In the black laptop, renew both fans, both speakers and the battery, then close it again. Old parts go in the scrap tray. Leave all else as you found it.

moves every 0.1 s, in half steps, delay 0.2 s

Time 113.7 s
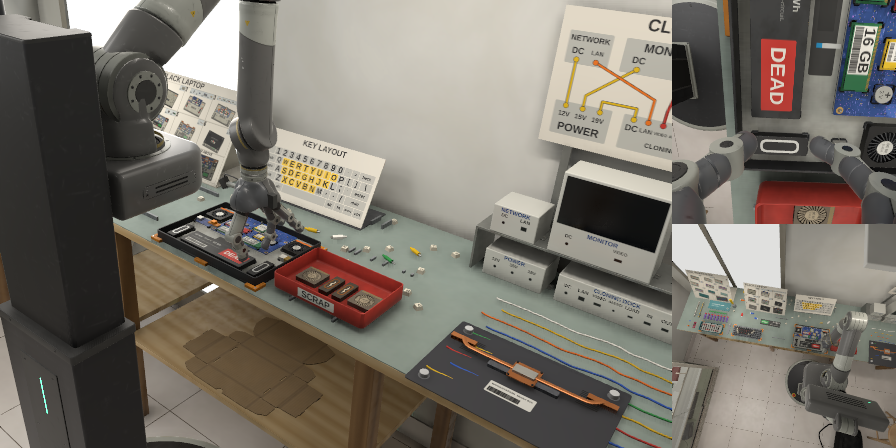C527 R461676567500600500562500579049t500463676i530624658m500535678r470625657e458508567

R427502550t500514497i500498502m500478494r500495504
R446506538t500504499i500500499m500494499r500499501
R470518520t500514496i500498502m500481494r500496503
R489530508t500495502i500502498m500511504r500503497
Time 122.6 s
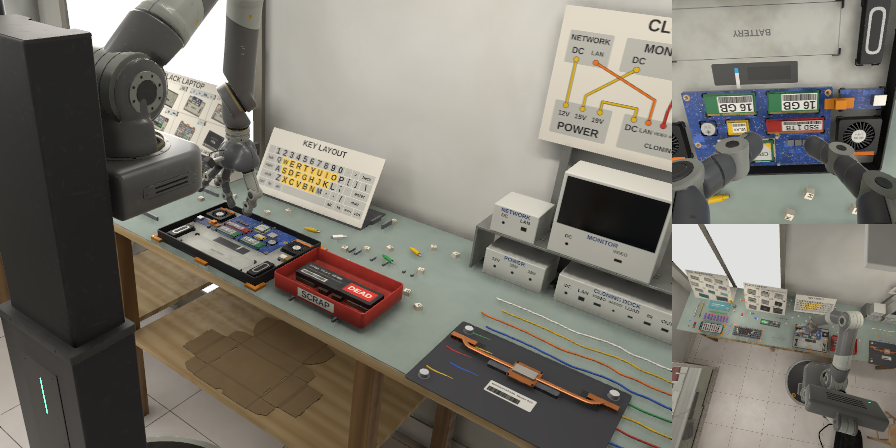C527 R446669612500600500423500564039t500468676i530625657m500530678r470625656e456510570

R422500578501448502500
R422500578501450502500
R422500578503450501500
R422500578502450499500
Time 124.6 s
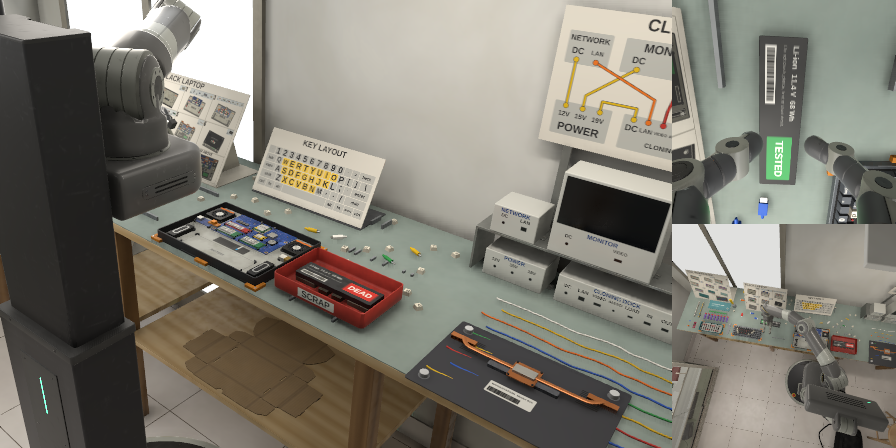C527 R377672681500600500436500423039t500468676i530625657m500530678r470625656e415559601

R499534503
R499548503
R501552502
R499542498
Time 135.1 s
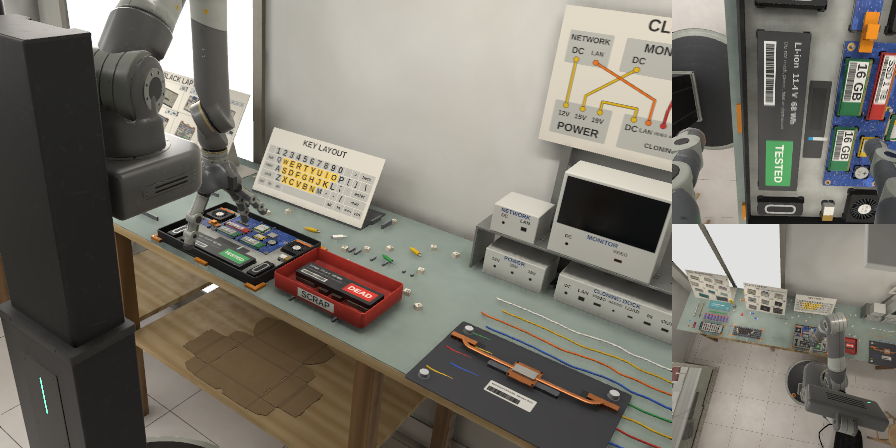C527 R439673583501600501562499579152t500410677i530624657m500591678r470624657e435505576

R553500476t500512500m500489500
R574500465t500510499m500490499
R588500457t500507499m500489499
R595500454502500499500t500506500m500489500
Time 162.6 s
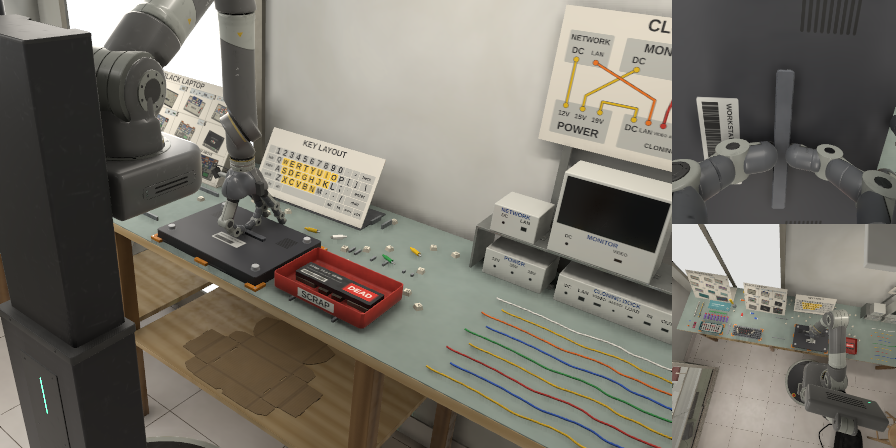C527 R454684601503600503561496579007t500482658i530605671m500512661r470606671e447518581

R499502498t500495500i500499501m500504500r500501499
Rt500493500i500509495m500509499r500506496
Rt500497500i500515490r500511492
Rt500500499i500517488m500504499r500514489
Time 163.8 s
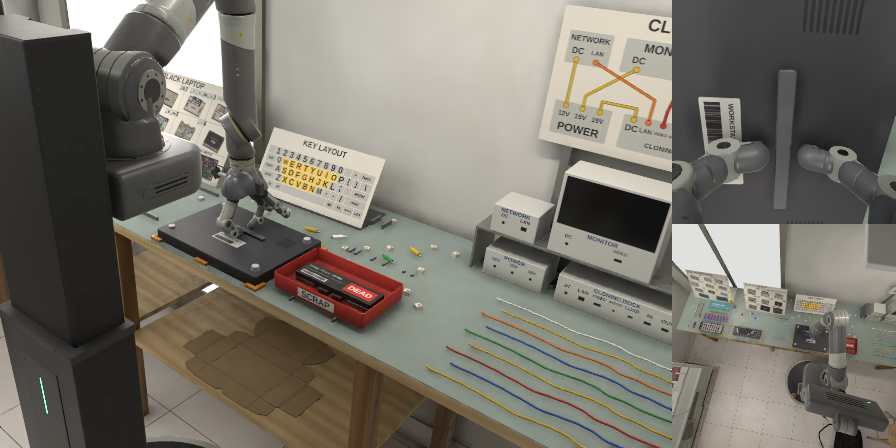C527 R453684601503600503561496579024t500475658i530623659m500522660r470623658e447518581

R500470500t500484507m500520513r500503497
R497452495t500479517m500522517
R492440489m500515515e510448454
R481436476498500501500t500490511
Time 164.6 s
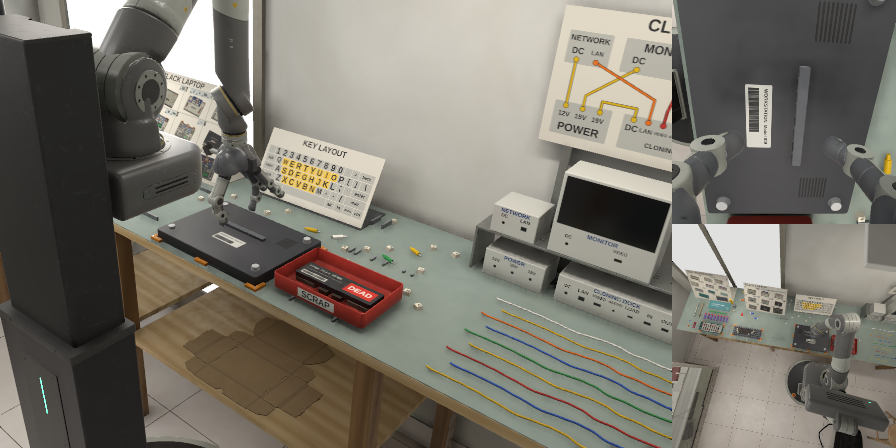C527 R450667596503600503561496579076t500449677i530623659m500548678r470622659e446502568

R468442456496500502500
R475460470496500502500
R486478482
R495492491
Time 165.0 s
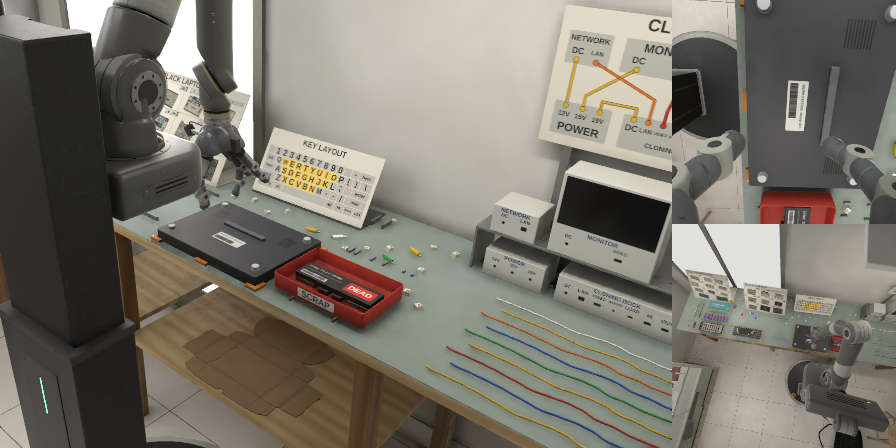C527 R441652585501600501561498579075t500450676i530623659m500548678r470622659e442489553

hold
hold
hold
hold
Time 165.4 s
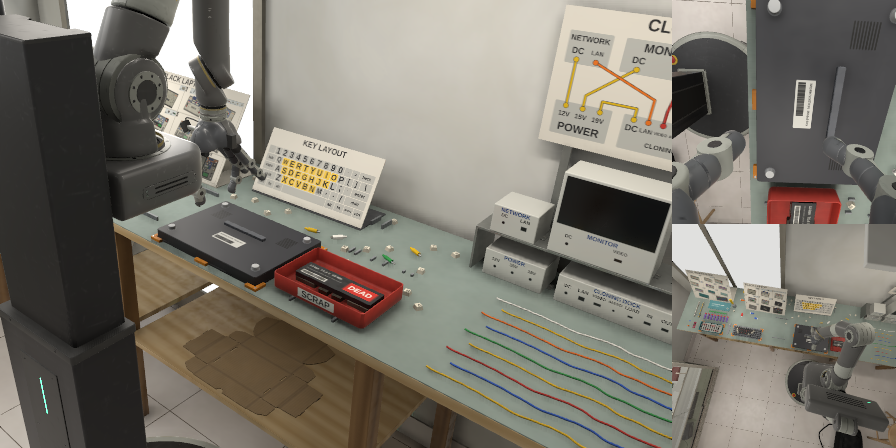C527 R439649583501600500561499579075t500450676i530623659m500548678r470622659e442486549

hold
hold
hold
hold
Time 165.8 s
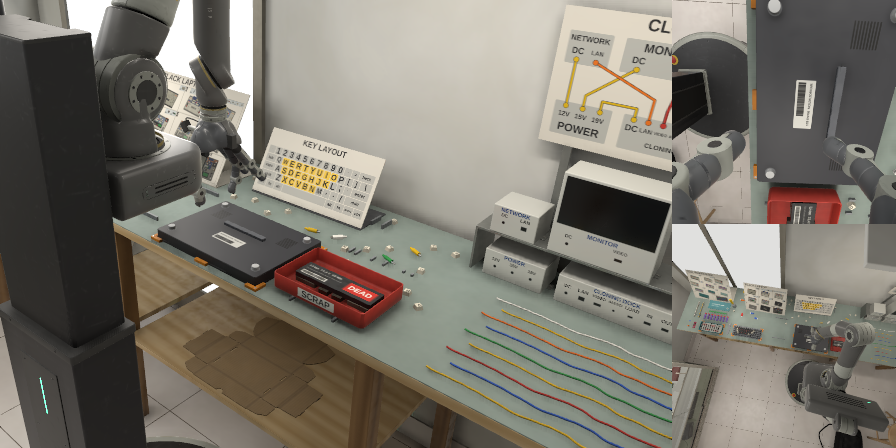C527 R439649583500600500562500579075t500450676i530623659m500548678r470622659e442486549

hold
hold
hold
hold
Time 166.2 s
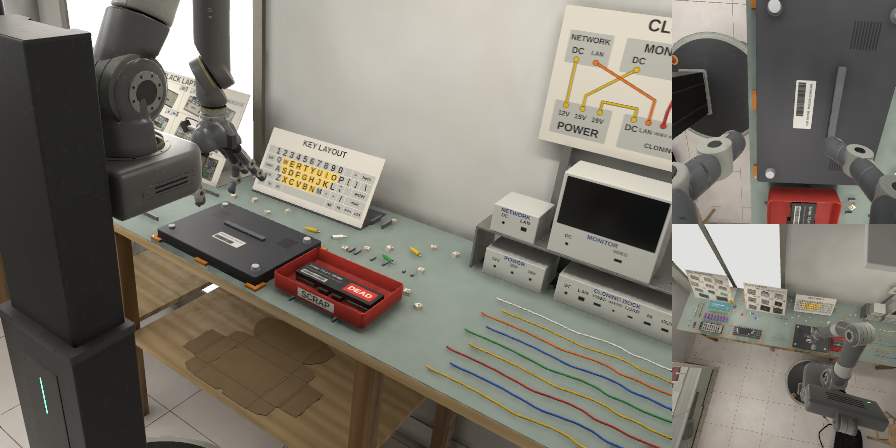C527 R439649583500600500562500579075t500450676i530623659m500548678r470622659e442487549

done
